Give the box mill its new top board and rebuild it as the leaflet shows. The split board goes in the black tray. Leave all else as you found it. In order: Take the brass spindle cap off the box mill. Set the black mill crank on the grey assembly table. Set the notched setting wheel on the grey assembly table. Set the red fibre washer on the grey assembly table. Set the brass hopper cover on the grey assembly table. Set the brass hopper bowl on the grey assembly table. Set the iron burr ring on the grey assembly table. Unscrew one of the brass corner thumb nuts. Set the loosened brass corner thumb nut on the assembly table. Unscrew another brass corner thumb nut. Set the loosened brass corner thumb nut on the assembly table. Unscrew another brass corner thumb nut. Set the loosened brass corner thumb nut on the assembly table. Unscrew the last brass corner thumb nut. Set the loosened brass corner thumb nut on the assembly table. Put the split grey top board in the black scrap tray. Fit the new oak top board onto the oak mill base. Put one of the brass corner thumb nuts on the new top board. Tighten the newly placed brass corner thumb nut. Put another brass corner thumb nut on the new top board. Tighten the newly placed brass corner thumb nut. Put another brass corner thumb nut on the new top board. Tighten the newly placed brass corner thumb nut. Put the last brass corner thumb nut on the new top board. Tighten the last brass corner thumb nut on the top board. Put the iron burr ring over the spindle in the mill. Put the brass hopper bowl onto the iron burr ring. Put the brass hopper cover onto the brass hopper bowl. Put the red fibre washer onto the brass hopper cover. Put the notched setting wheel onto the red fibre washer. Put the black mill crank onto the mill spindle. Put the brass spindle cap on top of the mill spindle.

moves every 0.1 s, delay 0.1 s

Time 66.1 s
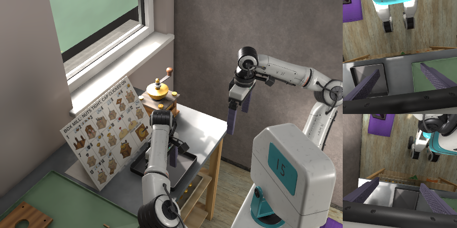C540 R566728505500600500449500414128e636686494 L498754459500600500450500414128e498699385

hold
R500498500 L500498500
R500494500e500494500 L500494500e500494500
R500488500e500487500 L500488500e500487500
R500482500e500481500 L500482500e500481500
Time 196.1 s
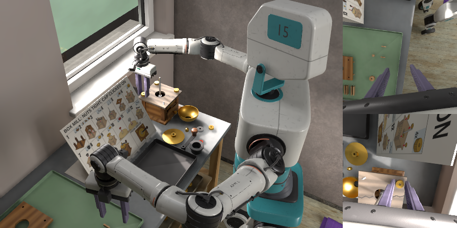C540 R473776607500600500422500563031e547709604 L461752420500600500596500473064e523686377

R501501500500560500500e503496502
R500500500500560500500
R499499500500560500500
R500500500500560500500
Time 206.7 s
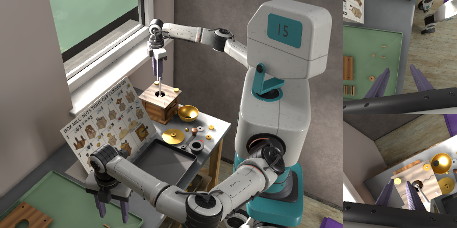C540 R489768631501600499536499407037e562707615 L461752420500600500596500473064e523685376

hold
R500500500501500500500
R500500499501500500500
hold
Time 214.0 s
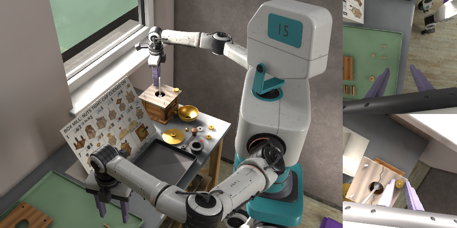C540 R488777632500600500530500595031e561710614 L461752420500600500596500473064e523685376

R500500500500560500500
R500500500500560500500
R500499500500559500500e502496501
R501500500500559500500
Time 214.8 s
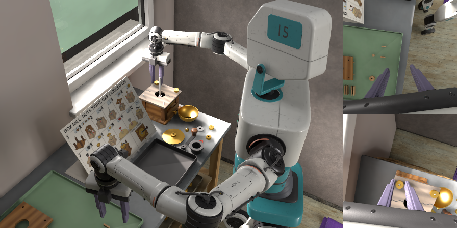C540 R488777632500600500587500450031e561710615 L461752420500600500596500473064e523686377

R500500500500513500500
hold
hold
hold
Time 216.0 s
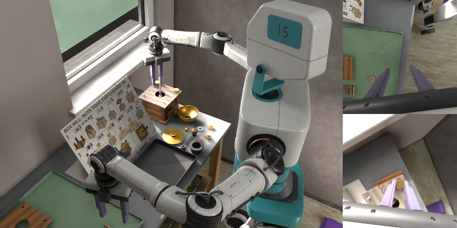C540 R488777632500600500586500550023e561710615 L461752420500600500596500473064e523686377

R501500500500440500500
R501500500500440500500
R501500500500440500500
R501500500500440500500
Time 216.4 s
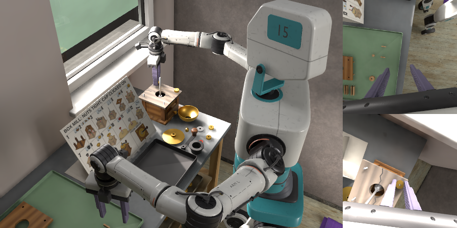C540 R488777632500600500515500599023e561710614 L461752420500600500596500473064e523686376

R501500501500440500500
R501500501500440500500
R501500501500440500500
R501500502500440501500
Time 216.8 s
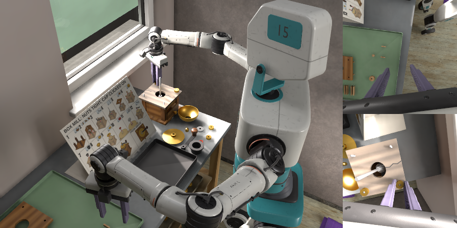C540 R488777631500600500432500573023e561710614 L461752419500600500596500473064e523686376

R501500502500440501500
R500500502501440500500
R500500502501440500500
R500500502501440501500
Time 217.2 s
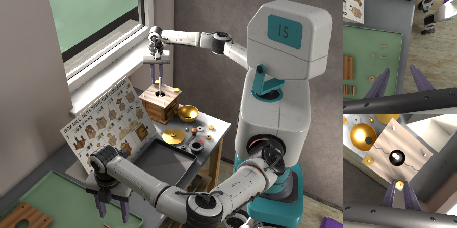C540 R488776631500600500400500492023e561710615 L461752419500600500596500473064e523686376

R499500502501440501500e500497501
R499500502500444501510
R499500501500465501507
hold
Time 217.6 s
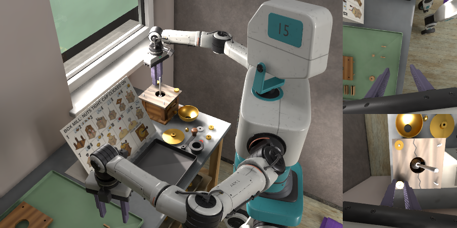C540 R488776632500600500439500421027e561709615 L462752419500600500596500473064e523685376

R499500500500498500500
hold
hold
hold
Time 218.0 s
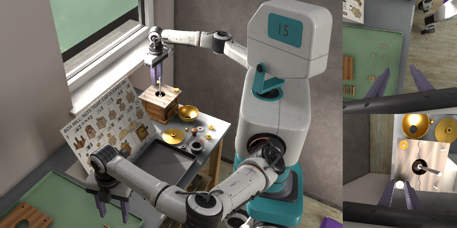C540 R488776632500600500443500418030e561709615 L461752420500600500596500473064e523685376

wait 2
R500500500500525500500
R500500500500550500500
R500500501500559500500
R500500501500560500500
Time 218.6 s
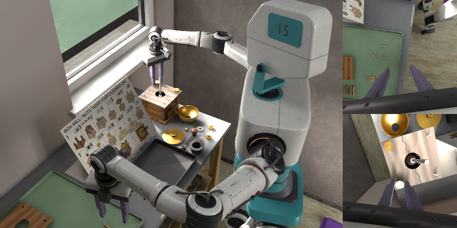C540 R488776632500600500412500453030e561709615 L461752420500600500596500473064e523685376

R500500500500560500500
R500500499500560500500
R500500500500560500500
R500500500500560500500
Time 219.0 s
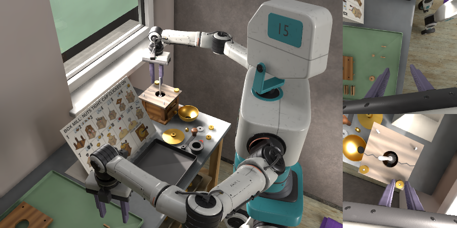C540 R488776632500600500408500540030e561710615 L461752420500600500596500473064e523685376

R500500500500560500500e498498500
R500500500500560500500
R500500500500560500500
R500500500500560500500
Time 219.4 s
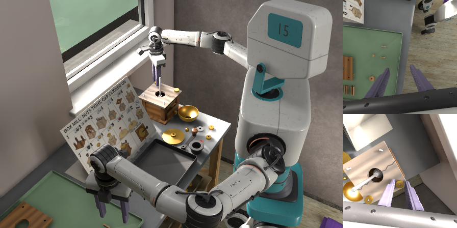C540 R488776632500600500474500597030e561709615 L461752420500600500596500473064e523685376

R500500500500560500500
R500500500500560500500
R500500499500560500500
R500500500500560500500
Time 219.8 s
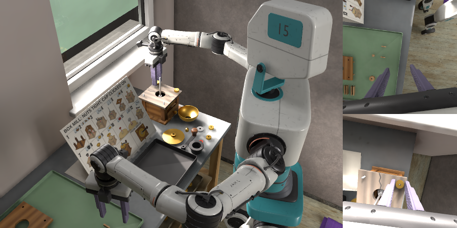C540 R488776632500600500560500580030e561710614 L461752420500600500596500473064e523685376

R500500500500560500500
R500500500500560500500
R500500500500560500500
R500500500500560500500e502497501
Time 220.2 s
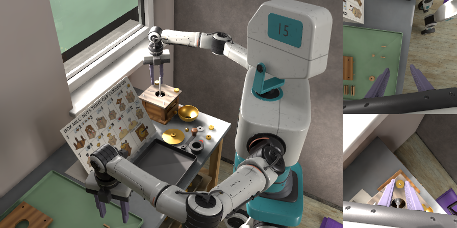C540 R488776632500600500600500503030e561711614 L461752420500600500596500473064e523685376

R500500500500560500500
R500500500500560500500
R500500500500560500500
R501500500500556500469
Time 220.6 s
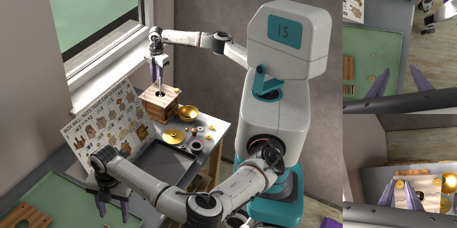C540 R488776632500600500573500431030e561710615 L461752420500600500596500473064e523686376

R500500500500535500500
R500500500499513500500
hold
hold
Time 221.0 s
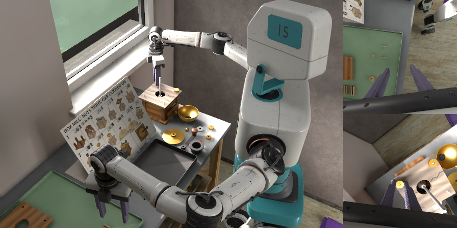C540 R488776632500600500527500404024e561710615 L461752420500600500596500473064e523686376

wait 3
R500500500500475500500
R500500500500450500500
R500500500500441500500
R500500500500440500500
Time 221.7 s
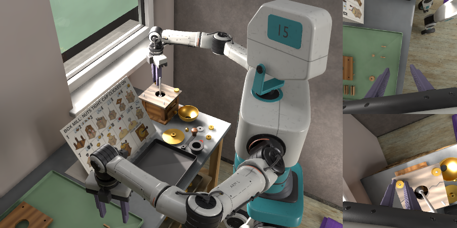C540 R488776632500600500559500420024e561710615 L461752420500600500596500473064e523686376

R500500500500439500500
R500500500500440500500
R500500500500440500500
R500500500500440500500
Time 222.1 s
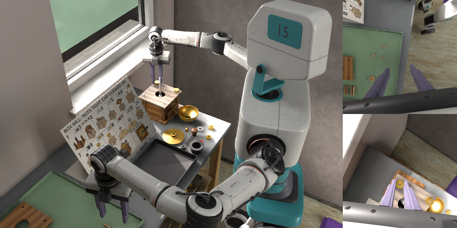C540 R488776632500600500600500496024e561710615 L461752420500600500596500473064e523686376

R500500500500440500500
R500500500500440500500
R500500500500440500500
R500500500500440501500
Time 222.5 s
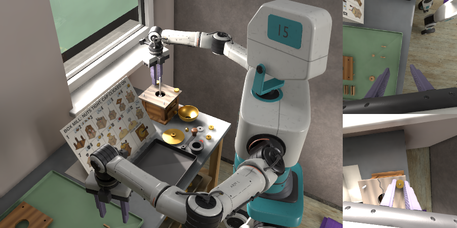C540 R488776632501600500573500568024e561710614 L461752420500600500596500473064e523686376

R500500500500440501500
R500500500500440500500
R500500500500440500500
R500500500500440500500
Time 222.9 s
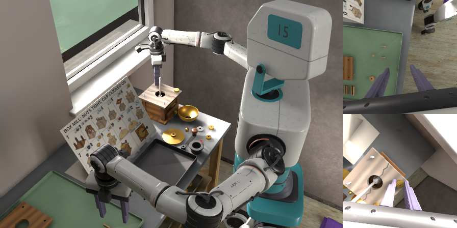C540 R488776632500600500481500598024e561710615 L461752420500600500596500473064e523686376

R500500500500440500500
R500500500500439500500
R500500500500439500500
R500500500500440500500e499497500
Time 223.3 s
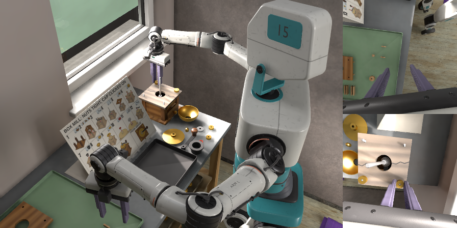C540 R488776632500600500411500546024e561710615 L461752420500600500596500473064e523686376

R500500500500440500500
R500500500500440500500
R500500500500440500500
R500500500500444500510
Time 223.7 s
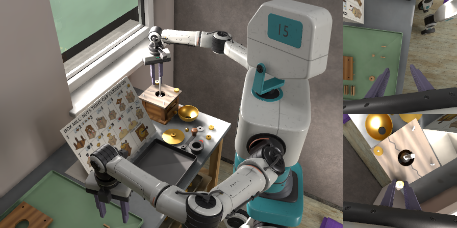C540 R488776632500600500409500459024e561709615 L461752420500600500596500473064e523685376

R500500500500465500507
R500500500500487500500
hold
hold
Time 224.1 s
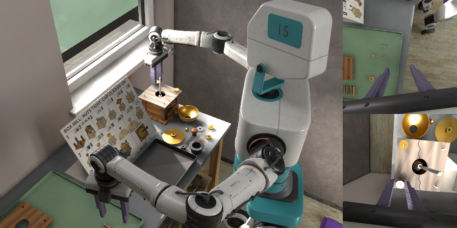C540 R488776632500600500443500418034e561709615 L461752420500600500596500473064e523685376

hold
hold
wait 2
R500500500500525500500
R500500500500550500500
